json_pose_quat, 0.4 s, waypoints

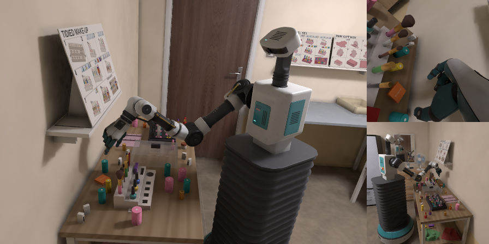R 652 -301 176, 24 -29 -93, 79 61 1, 44, tips 15 7 124, 15 87 125, 7 44 74, -10 40 66, -22 39 59. Base. Camera 931 701 751, -50 -78 -39, -86 51 8
{"arm": {"position": [0.652, -0.301, 0.176], "rotation": [0.174, 0.435, 0.880, -0.080], "gripper": 0.044, "thumb": [0.015, 0.007, 0.124], "index": [0.015, 0.087, 0.125], "middle": [0.007, 0.044, 0.074], "ring": [-0.010, 0.040, 0.066], "little": [-0.022, 0.039, 0.059]}, "base": [0.000, 0.000, 0.000]}

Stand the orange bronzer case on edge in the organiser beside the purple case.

{"arm": {"position": [0.687, -0.310, 0.040], "rotation": [0.113, 0.498, 0.857, -0.067], "gripper": 0.045, "ring": [-0.010, 0.041, 0.066], "little": [-0.021, 0.039, 0.059]}}
